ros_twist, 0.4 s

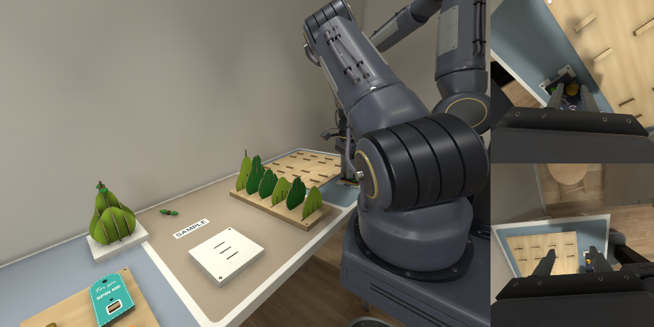R 380 -433 206, 0 0 -100, -100 0 0, 67. L 318 -198 27, 0 0 -100, 77 -63 0, 33. Base. Camera -4 543 343, 72 -61 -32, -66 -74 -8

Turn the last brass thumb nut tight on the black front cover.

right_twist: {linear: {x: 0.000, y: 0.000, z: 0.000}, angular: {x: 0.00, y: 0.00, z: 0.00}}
right_gripper: {position: 0.067}
left_twist: {linear: {x: -0.001, y: -0.002, z: -0.001}, angular: {x: 0.01, y: 0.01, z: 0.98}}
left_gripper: {position: 0.011}
cmd_vel: {linear: {x: 0.000, y: 0.000}, angular: {z: 0.000}}
